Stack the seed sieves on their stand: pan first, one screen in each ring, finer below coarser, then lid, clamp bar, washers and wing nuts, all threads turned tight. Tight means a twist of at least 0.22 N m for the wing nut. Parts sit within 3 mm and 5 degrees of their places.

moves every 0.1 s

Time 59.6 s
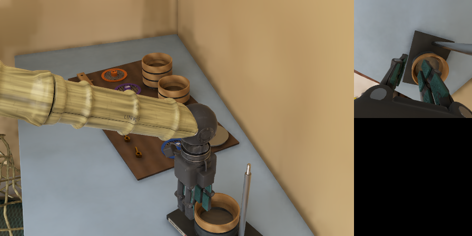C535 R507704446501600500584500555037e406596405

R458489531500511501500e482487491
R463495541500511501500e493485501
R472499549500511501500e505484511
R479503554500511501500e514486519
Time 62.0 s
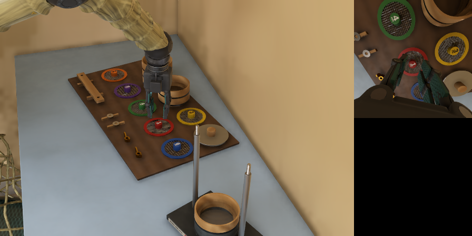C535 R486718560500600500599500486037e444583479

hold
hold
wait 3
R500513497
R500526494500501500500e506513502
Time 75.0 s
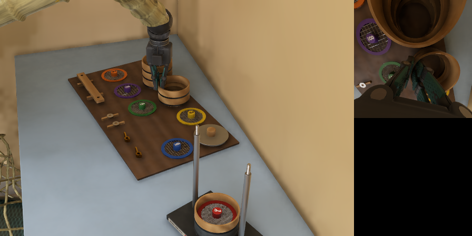C535 R486718602500600500599500486009e449590512

R500484499
R500478490500498500500
R499478479500496500500
R498483463501495500500e495485462
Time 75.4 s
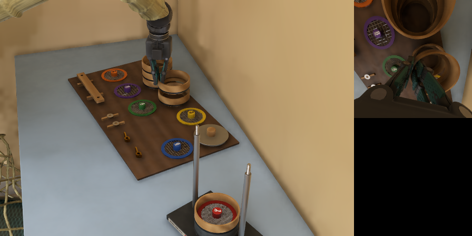C535 R486710597500600500599500488009e446584507

R498488451500493500500e495488452
R498493445500492501500e495492449
R499495444500492501500e493492450
R498497443499492500500e491494451
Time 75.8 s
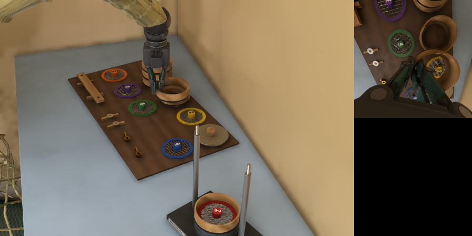C535 R485707574500600501600500500009e443579485

R498497444499493500500e489495451
R498497444500493500500e487496451
R498497444500492500500e485497451
R498497444499492500500e484499451
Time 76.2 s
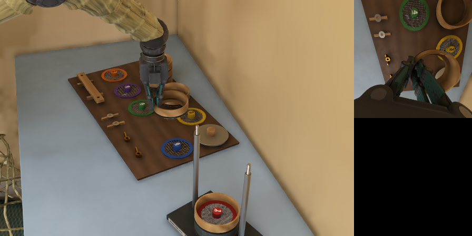C535 R483705550500600501599500511009e437577463

R498497444499493500500e482500452
R498497444499493500500e480501453
R498496445500493500500e477502453
R499496445500492500500e476504454
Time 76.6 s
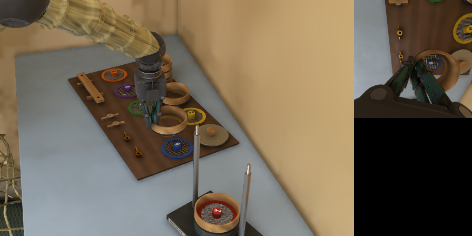C535 R482704528500600500598500521009e428578442

R498497444499492500500e475506455
R498497444499493500500e473507456
R499497445500493500500e471508457
R499496445499492500500e470509459
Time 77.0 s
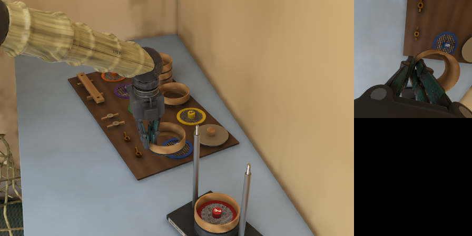C535 R480703500500600501594500533009e415581422

R498497445499492500500e469511461
R498497445499493500500e468512463
R499496444499493500500e467513464
R501496444499492500500e468515467
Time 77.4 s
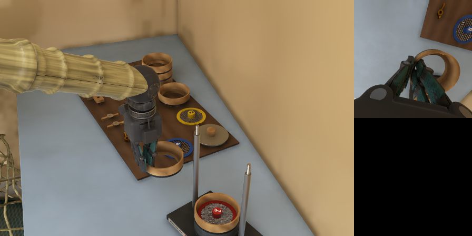C535 R479702475500600500590500544009e400587405

R503497445500492500500
R508497446499493500500
R516496448499493500500e482513483
R528497454499492500500e495512492
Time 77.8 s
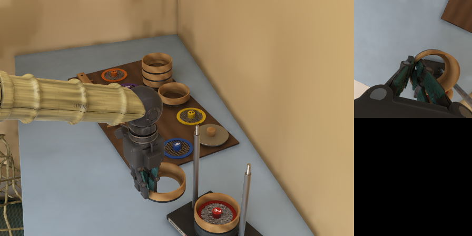C535 R482701452500600501584500554009e388594394

R537498460499493500500
R542500470499496499500
R541502479
R533503487
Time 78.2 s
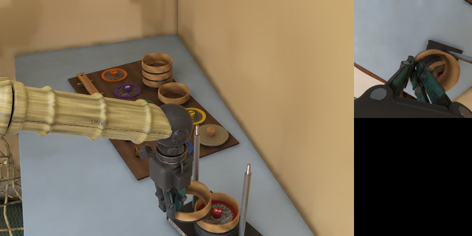C535 R498701437499600501580500560009e395596397

R522503493
R511502498
hold
hold
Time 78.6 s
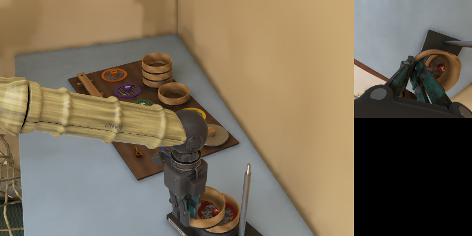C535 R504702434500600500580500560009e399597400

hold
hold
hold
hold
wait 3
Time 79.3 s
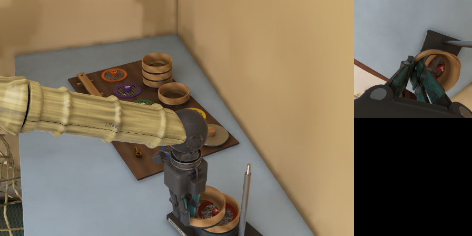C535 R504702435500600500580500560009e399597400

R507500506e508503504
R515502512
R520504516
R520505517
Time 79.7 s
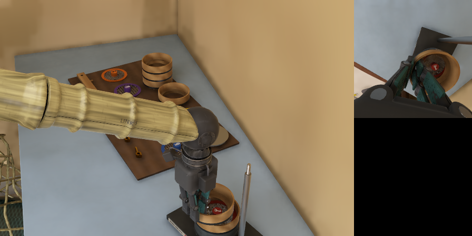C535 R511704440500600500580500560009e405597404

R516504513
R509506508
R504507504
R501508501
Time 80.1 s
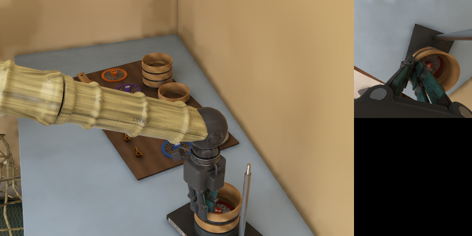C535 R514707442500600500580500560009e411598408

R500507500
R499505501
R499502501
hold
hold
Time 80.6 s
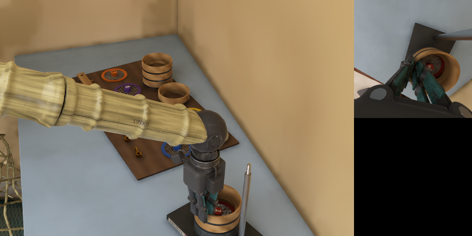C535 R514708442500600500580500560009e411599409

R500502501500500500512
hold
hold
hold
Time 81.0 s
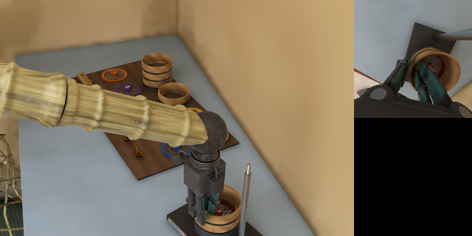C535 R514709442500600500580500560022e412599409

R499492500
R499480500e494496496
R495473503500500500515
R486475507500501500500
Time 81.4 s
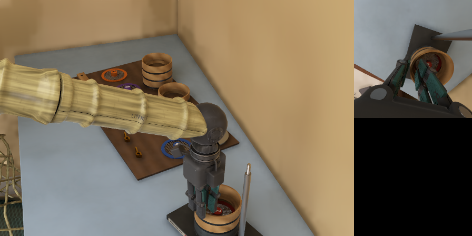C535 R514702443500600500580500560022e409597407

R473482514500504501500
R460491522500506501500
R457498531500506500500e482490490
R461502540500507500500e491491497
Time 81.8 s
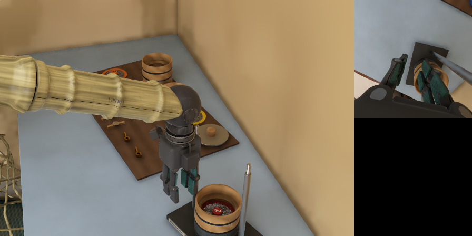C535 R499698452501600500584500554037e400591403

R468504547500507501500e502489507
R474504551500506501500e510487515
R478505553501506501500e515487520
R480504554501507501500e519488524
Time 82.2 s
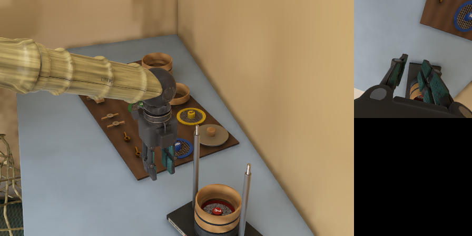C535 R488700473501600500589500545037e404585409

R482505555500507501500e521488527
R484505555500506501500e523488531
R484504555501506500500e523488533
R483504555501506500500e522488534
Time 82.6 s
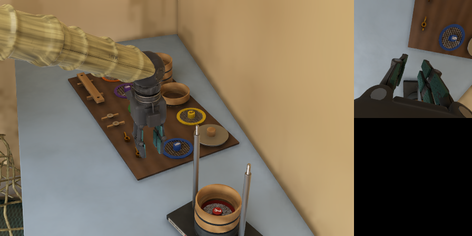C535 R481702497500600499593500536037e414579422

R483505555501506500500e523490537
R484505555500506500500e523491540
R485504555500507500500e522491542
R484504555501507501500e521492543
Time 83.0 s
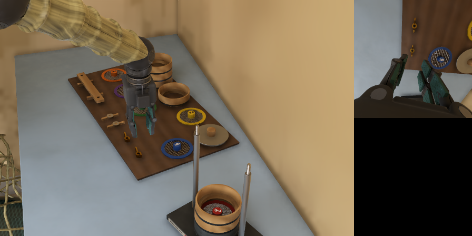C535 R474704521500600499596500527037e424575440

R484505554501506501500e520493544
R484505554501506500500e518494546
R484504554500506500500e516495547
R484504554500506500500e515496549
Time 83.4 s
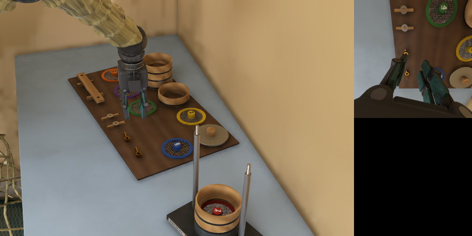C535 R468706545500600499598500517037e433572460

R484505554501506500500e513497549
R484505554501506500500e511498550
R484504554500506500500e510500550
R484504554500506500500e508501551
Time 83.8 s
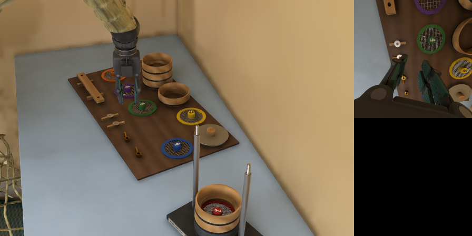C535 R461708569500600499600500508037e438571483

R484505554501507500500e505502551
R485505554501507500500e503503550
R484504553500506500500e501504550
R484504554500506500500e500505549
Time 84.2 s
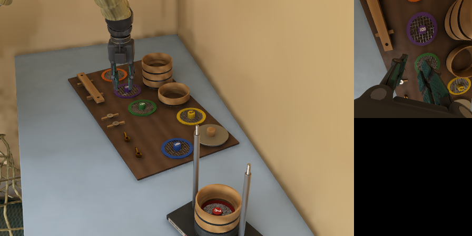C535 R455710593500600499600500498037e440572506

R484505554501506500500e498507549
R484505554501506500500e497508547
R484505553501506500500e495509548
R484505553500505500500e493510547
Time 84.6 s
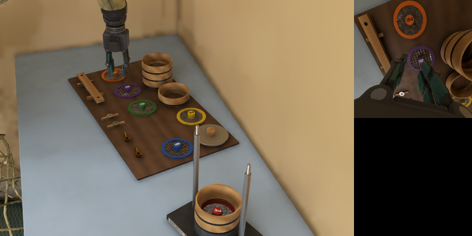C535 R449712614500600500599500490037e439575527

R485507551500504500500e493513545
R486509547e494515540
R488510537e495514532
R492510525e496512522
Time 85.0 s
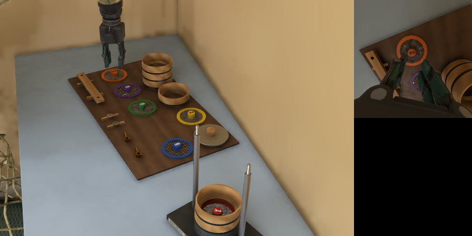C535 R443716637499600499599501485037e437582545

R495507513e498507512
Re500503504
R500500500
hold
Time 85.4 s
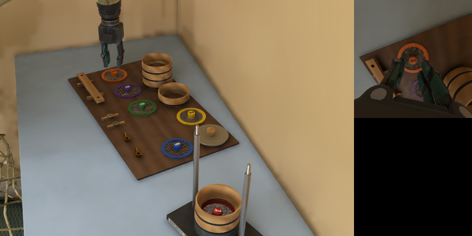C535 R442718641499600500599500485037e437584549

hold
hold
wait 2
R500514502
R499526504500500499500e506521507
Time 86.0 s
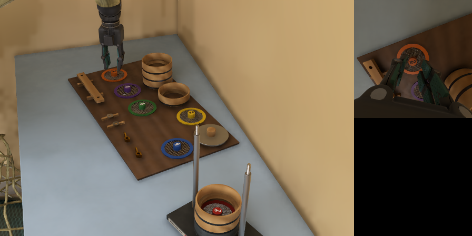C535 R442722641500600500599500485037e437585550

R499525503e510525502
R500515501e509518498
R500506500
hold
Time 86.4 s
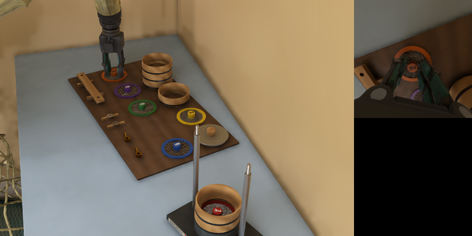C535 R442728642500600500599500485037e440593550

hold
R500500500500499500463
hold
hold
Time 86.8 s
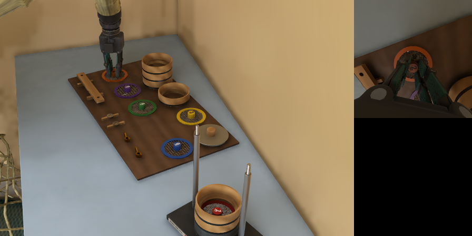C535 R442728642500600500599500486021e440593550

hold
hold
hold
R500492500
R500484499500501500500
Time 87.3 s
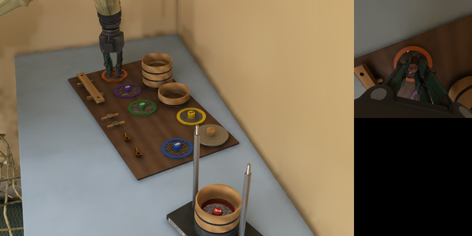C535 R442727642500600500599500486020e440592550

R504475492500502500500
R509471482500503500500
R515474468500504501500e505481464
R521480458500505501500e507483457
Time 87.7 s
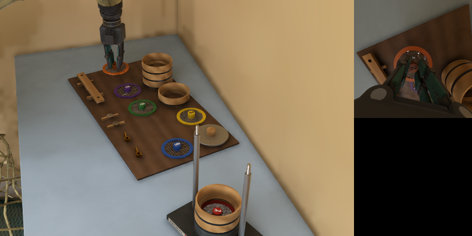C535 R444717636501600500598499483020e440583540

R524485453500506500500e507485455
R525486452499506500500
R525488453499506500500
R526488453500506500500e502489456
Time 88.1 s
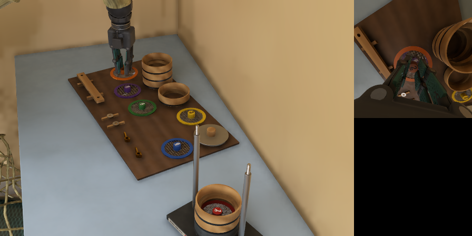C535 R456710613500600500596500473020e441577520

R526488453500506500500e502492455
R527488452499506500500e500492456
R528488453499506500500e498493458
R528488455499506500500e497494459
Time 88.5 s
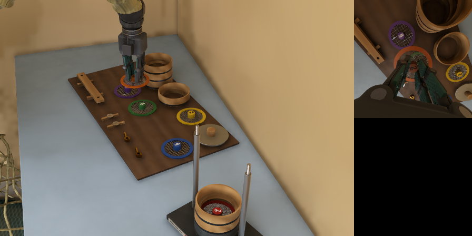C535 R465705594500600500594500465020e441573500

R527488454499506500500e496495459
R527488453500506500500
R527488453500506500500
R527488454500506500500e493498462
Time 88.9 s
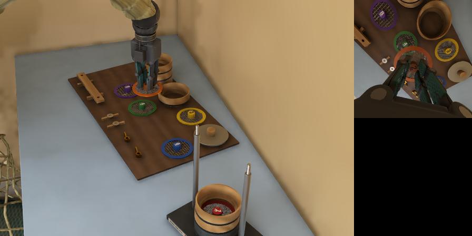C535 R478699571500600501590500456020e438571482

R527489454499506500500e493500463
R528489453499505500500e492500464
R528488454499506500500e491500466
R527488454499506500500e490501467
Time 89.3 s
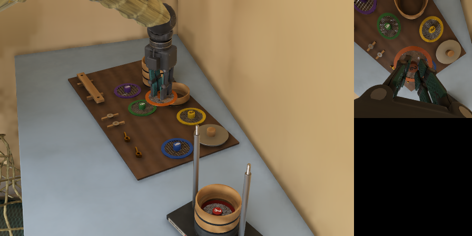C535 R490694550500600500585500448020e435571466

R527488454500506499500e490502469
R527488454500506500500e490502470
R527488454499506500500e491503473
R527488454499506500500e491504475
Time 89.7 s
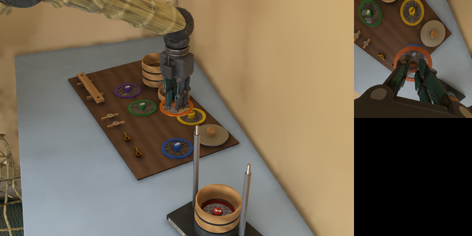C535 R501689529500600500580500441020e430573452

R528488454499506499500e491504476
R528488453500506499500
R527488454500506500500
R527489454499505500500
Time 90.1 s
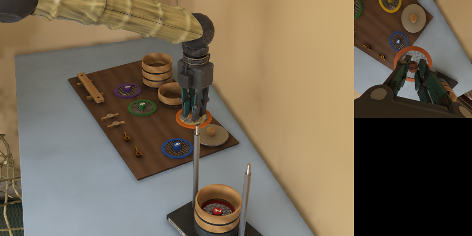C535 R513684508500600501575501433020e426575442

R527489454499506500500e495508484
R527490454499506500500e496510484
R527493452499506499500e498510487
R526498452500506499500e499511488
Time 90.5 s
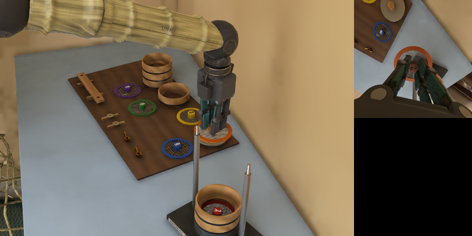C535 R524680487500600500568500427020e424579436

R522507452500506500500e500515488
R517515452499506500500e501518487
R508524453499506499500
R499528455499505499500
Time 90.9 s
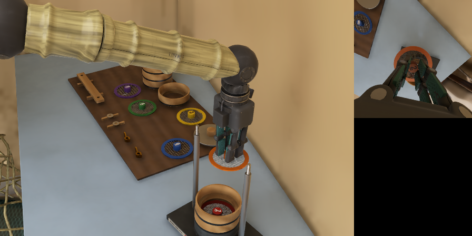C535 R531686466500600500561500421020e424587430

R489527461
R484525468
R485519478500500500500
R489511487
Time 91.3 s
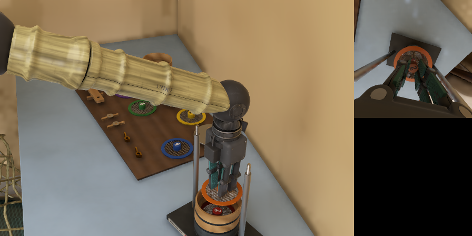C535 R525697451500600500560500420020e420590421

R495504494e495504492
hold
hold
R500500501
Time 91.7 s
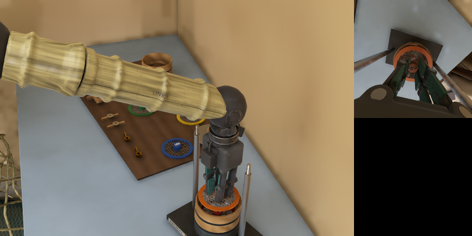C535 R524698450500600500560500420020e419592419

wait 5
R499499501
hold
R500499501
R500499501
hold
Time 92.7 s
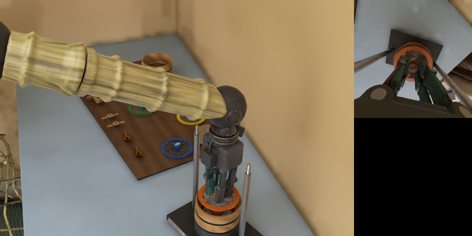C535 R524698450500600500560500420020e419591420

hold
R499502501
R499507501
R500515501
R500521501
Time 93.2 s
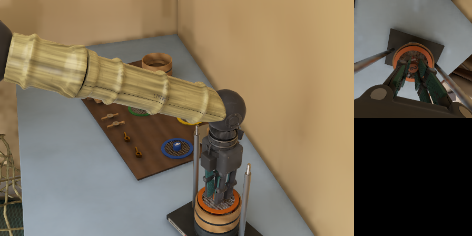C535 R524701450500600500560500420020e420593420

R500519501
R500512501
R499505501
hold
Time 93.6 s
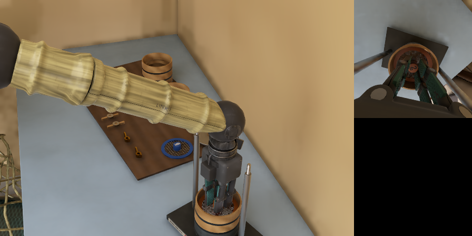C535 R524707450500600500560500420020e421595421

hold
hold
R500501500500500500514
hold
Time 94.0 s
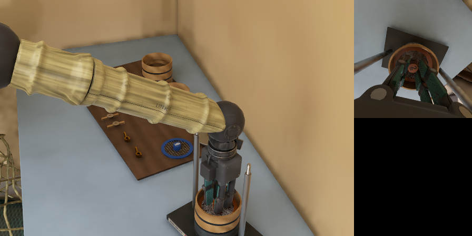C535 R524708450500600500560500420032e421595421

hold
hold
R500491501
R500480501e494493497
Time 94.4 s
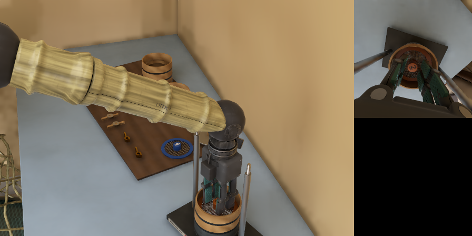C535 R524706450500600500560500420035e421595421

R502474505500499500489e495491499
R507476511500497500500e501492506
R513483524500495500500e510494516
R517492539500493500500e519499525
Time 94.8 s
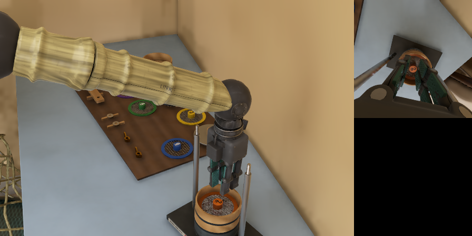C535 R528697457500600500564500423024e422591423

R515499550500491500500e522501529
R508503554500491500500e520501528
R500504555500492500500e515498525
R493504554500492500500e512496523
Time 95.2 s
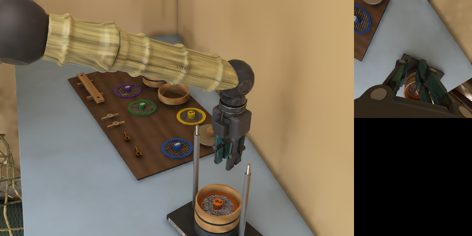C535 R531698480500600500573500432024e431591435

R488504554500491499500e510495521
R483504553500491499500e508494519
R480504552500492500500e507493519
R479505551501493500500e507493520
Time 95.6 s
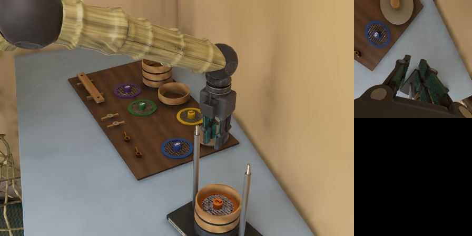C535 R525700504500600499582499442024e434588444

R478505551501492500500e507494521
R478504551500492500500e507495522
R478504551500492500500
R478505550501492501500
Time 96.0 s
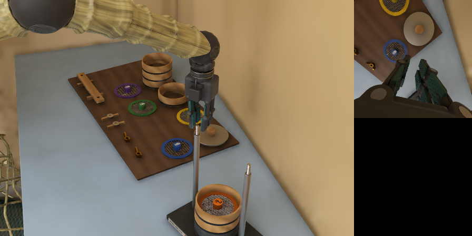C535 R516702526501600500588499453024e438586455

R478505551501492501500e509498526
R478505551500492500500e508498527
R478505550500492500500e508498529
R478504550501492500500e508499530
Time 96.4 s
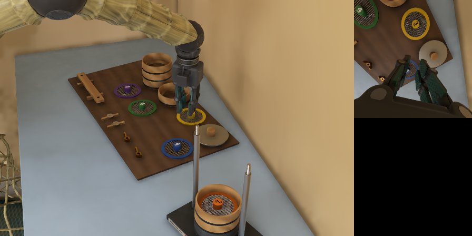C535 R507705548500600500593500464024e442584467

R478504551501492500500e507499532
R478505551500492500500e507501534
R478505551500492500500e507503535
R478504550500492500500e506503535
